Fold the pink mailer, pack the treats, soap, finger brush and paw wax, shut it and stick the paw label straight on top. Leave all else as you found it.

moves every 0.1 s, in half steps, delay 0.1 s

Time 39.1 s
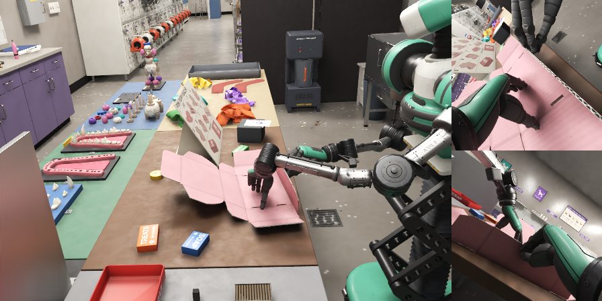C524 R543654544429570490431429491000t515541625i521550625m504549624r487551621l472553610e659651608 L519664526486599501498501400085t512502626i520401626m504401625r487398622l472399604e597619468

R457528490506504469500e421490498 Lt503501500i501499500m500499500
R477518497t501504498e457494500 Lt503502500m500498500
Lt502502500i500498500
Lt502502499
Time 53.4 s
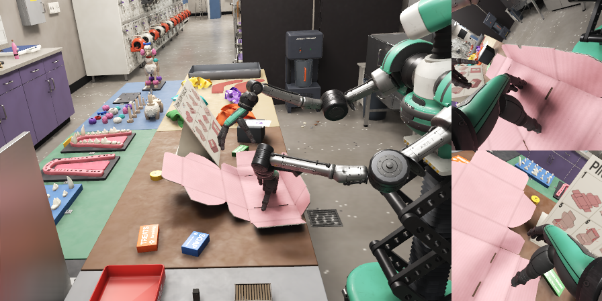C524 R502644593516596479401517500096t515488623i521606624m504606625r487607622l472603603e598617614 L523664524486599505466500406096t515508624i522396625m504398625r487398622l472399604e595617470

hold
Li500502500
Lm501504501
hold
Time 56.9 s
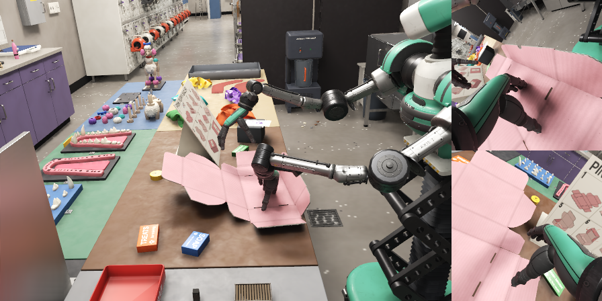C524 R502644593516596479401517500096t515488623i521606624m504606625r487607622l472603603e598617614 L524664524486599505465500406095t514508624i521399626m504398625r487398622l472399604e595617470

L500514493498506499500
L500514490496512499500
L500512487494518501500t501500500i500499500
L500512487496522499500
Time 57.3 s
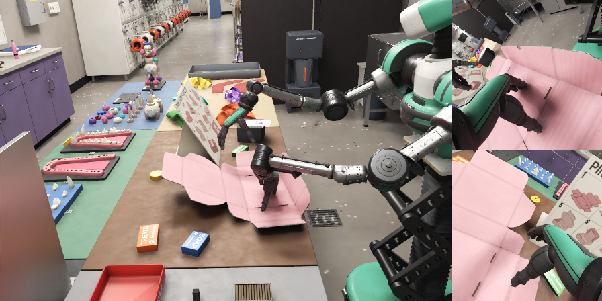C524 R502644593516596479401517500096t515488623i521606624m504606625r487607622l472603603e598617614 L523664523487599507462501408094t515508624i521399626m503398625r487398622l472399604e594616471

L501512488496516499500m502504501
Lt499501500
Lm503503501
L502512494496502499500i501501500
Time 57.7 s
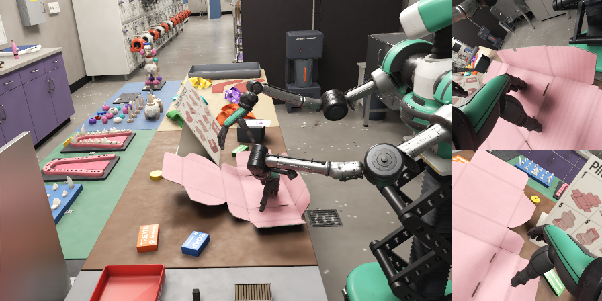C524 R502644593516596479401517500096t515488623i521606624m504606625r487607622l472603603e598617614 L523664522487599508453500412095t516508624i521398625m503399625r487398622l472399604e592614473

Lt499501500
hold
Lt499501500
Lm503503501
hold
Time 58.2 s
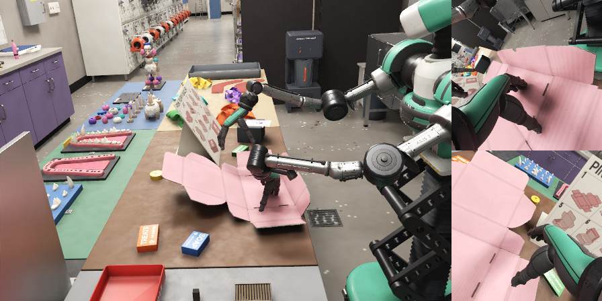C524 R502644593516596479401517500096t515488623i521606624m504606625r487607622l472603603e598617614 L523664522487599508452501412095t515508624i521398625m504399625r487398622l472399604e592614473

Lt499500500i500501500
Lm503503500
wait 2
Li500501501
Lm502502501
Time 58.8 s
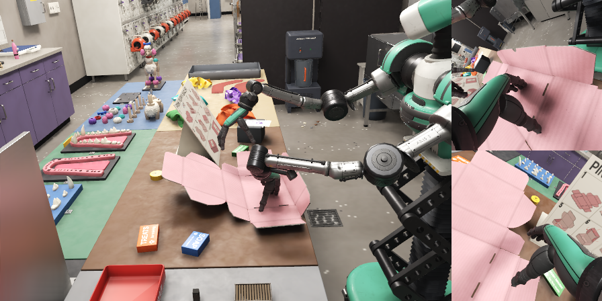C524 R502644593516596479401517500096t515488623i521606624m504606625r487607622l472603603e598617614 L523664522487599508452501412095t514509624i521398625m505399625r487398622l472399604e592614473

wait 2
Lm501501501
Lt500499500
hold
Lt501500500m501501502
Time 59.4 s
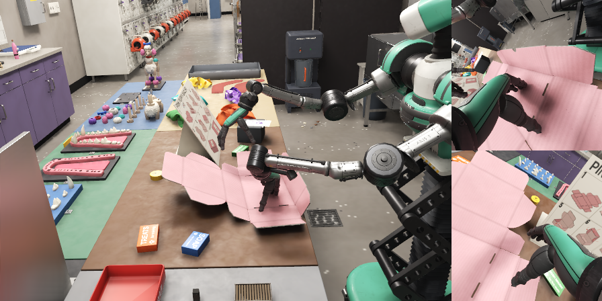C524 R502644593516596479401517500096t515488623i521606624m504606625r487607622l472603603e598617614 L523664522487599508452501412095t514508624i521398626m505399625r487398622l472399604e592614473

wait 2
Lt501499500m500501501
Li501501500m500500501
hold
Li501501499
hold
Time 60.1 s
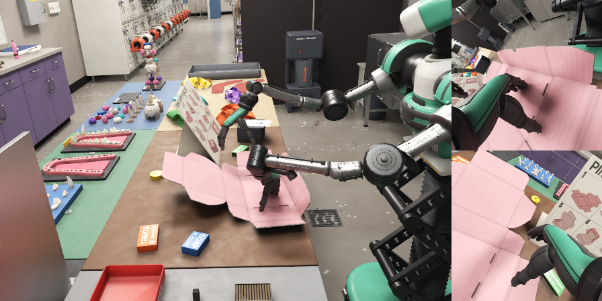C524 R502644592516596479401517500096t515488623i521606624m504606625r487607622l472603603e598617614 L523664522487599508452501412094t515508624i521399626m504399626r487398622l472399604e592614473

hold
Lm501500500
Li499499500
Li499499501
hold
Lt501500500m501500501
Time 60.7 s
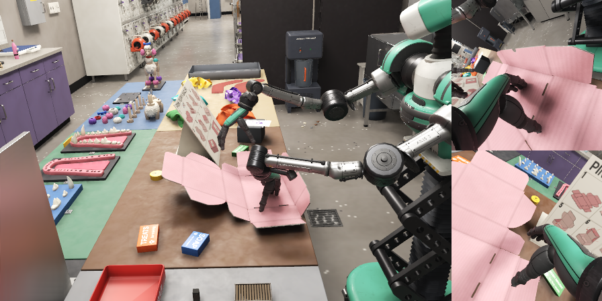C524 R502644592516596479401517500096t515488623i521606624m504606625r487607622l472603603e598617614 L523664522487599508452501412094t515508624i521398625m504398625r487398622l472399604e592614473

hold
hold
Lt501499500
hold
Lt501497501
Lt502496501
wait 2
Lm500500501
hold
